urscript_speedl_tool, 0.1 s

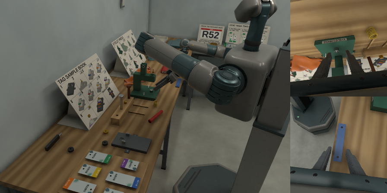R 277 729 1513, -10 91 -40, -97 0 26, 50. L 93 679 1277, -67 71 20, -28 0 -96, 49. Base. Camera 751, 1 51 86, 100 -3 0

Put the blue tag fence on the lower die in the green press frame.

speedl(in_tool([-0.004, -0.004, -0.001, 0.01, 0.01, -0.02]), a=5) # right
rq_move(235) # right
speedl(in_tool([0.008, 0.259, -0.007, -0.08, 0.49, -0.10]), a=5) # left
rq_move(158) # left
set_base([0.000, 0.000, 0.00])
